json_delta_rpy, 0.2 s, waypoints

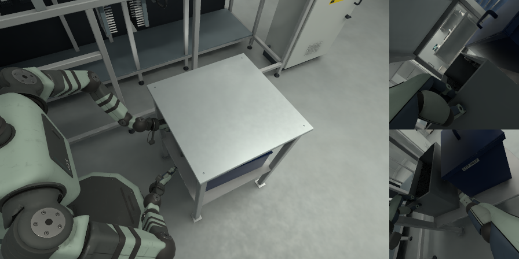R 385 39 181, 4 99 -13, 78 -12 -62, 25, tips 46 87 63, 22 120 81, 4 129 86, -14 122 82. L 537 203 156, 43 -4 -90, -90 6 -43, 1, tips 13 -31 103, 18 -43 105, 4 -44 105, -11 -45 102. Camera 296 -414 1172, 27 47 -84, 89 -46 3

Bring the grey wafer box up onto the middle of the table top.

{"right": {"position": {"x": -0.1, "y": 0.5, "z": 0.4}, "rotation": {"roll": 0.2, "pitch": 0.0, "yaw": -0.3}, "thumb": {"thumb_x": -0.1, "thumb_y": -0.6, "thumb_z": -0.2}, "index": {"index_x": 0.7, "index_y": 0.8, "index_z": -0.2}, "middle": {"middle_x": 0.1, "middle_y": 0.0, "middle_z": -0.1}, "ring": {"ring_x": 0.0, "ring_y": 1.0, "ring_z": -0.7}}, "left": {"position": {"x": -6.4, "y": -12.1, "z": -0.5}, "rotation": {"roll": 0.3, "pitch": 0.1, "yaw": -0.4}, "grip": 0.00, "thumb": {"thumb_x": 5.8, "thumb_y": -36.6, "thumb_z": -22.7}, "index": {"index_x": -2.2, "index_y": 22.2, "index_z": -12.7}, "middle": {"middle_x": 0.0, "middle_y": 10.3, "middle_z": -6.1}, "ring": {"ring_x": 1.0, "ring_y": 7.2, "ring_z": -3.0}}}
